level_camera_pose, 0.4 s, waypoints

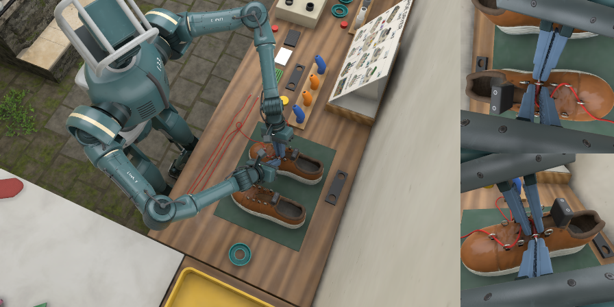R 143 1298 571, 62 55 55, 78 -38 -50, 2. L 158 1287 604, 18 89 -42, -78 39 49, 9. Base. Camera 1392, -2 90 43, 100 2 0
R536824393562555555578462450002 L539822401518589458422539549009 B500500500

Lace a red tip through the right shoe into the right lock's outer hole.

R534825390562559551578462450000 L539822401518589458422539549010
